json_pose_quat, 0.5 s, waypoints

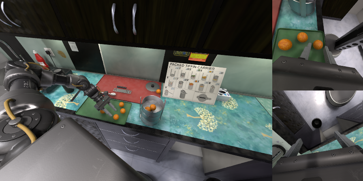R 355 -523 327, 0 0 -100, 0 100 0, 110. L 363 400 60, 4 -73 -68, -99 -11 5, 42. Base. Head 33 44. Camera 119 45 657, 61 39 -69, 54 -84 0
{"right": {"position": [0.355, -0.523, 0.327], "rotation": [0.000, 0.000, -1.000, 0.000], "gripper": 0.110}, "left": {"position": [0.363, 0.400, 0.060], "rotation": [0.284, 0.690, -0.604, 0.279], "gripper": 0.042}, "base": [0.000, 0.000, 0.000], "head": [0.570, 0.768]}

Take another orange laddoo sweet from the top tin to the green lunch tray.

{"left": {"position": [0.436, 0.281, 0.209], "rotation": [0.105, 0.814, -0.553, 0.147]}}
